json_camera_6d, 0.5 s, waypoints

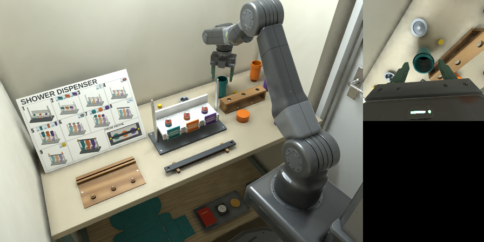R 193 -207 1402, 3 74 67, 95 18 -25, 74. Base. Camera 907, -3 -74 -67
{"arm": {"position": [0.193, -0.207, 1.402], "rotation": [0.309, -0.641, 0.703, 0.951, 0.185, -0.249], "gripper": 0.074}, "base": [0.000, 0.000, 0.000]}

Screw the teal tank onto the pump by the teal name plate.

{"arm": {"position": [0.192, -0.203, 1.404], "rotation": [0.309, -0.642, 0.701, 0.951, 0.186, -0.248], "gripper": 0.034}, "base": [0.000, 0.000, 0.000]}
